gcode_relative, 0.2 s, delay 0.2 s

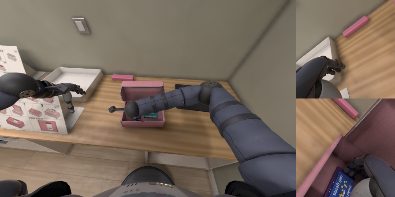R 477 79 830, 1 0 -100, 100 -1 1, 69, tips 15 5 124, 21 89 125, 4 89 125, -13 89 122, -28 89 109. L 447 353 991, 0 0 -100, -100 0 0, 96, tips 15 12 123, 21 -106 124, 4 -106 125, -13 -107 121, -28 -105 102. Base. Head 0 49. Camera 128 0 1373, 66 0 -75, 0 -100 0

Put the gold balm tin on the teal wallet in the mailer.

T1 G91 G1 X-6.2 Y-1.1 Z29.4 A0.0 B-4.0 C0.0 S68.5
T1 M100 (middle) -1.1 -3.4 0.0
